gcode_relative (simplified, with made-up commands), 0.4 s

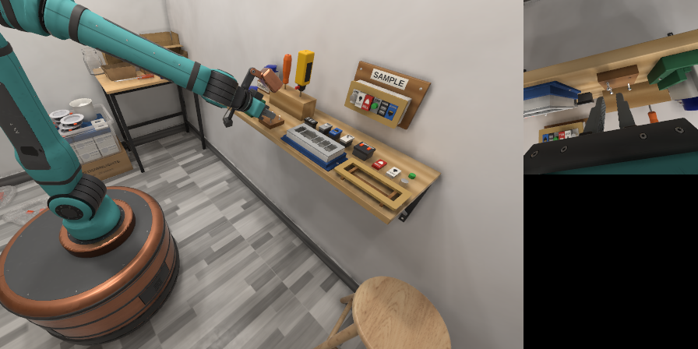R 749 -110 904, 80 21 -57, -26 97 0, 20. Base. Camera 421 -776 1290, 31 67 -67, 92 -39 4

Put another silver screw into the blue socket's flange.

G91 G1 X3.7 Y0.5 Z-10.0
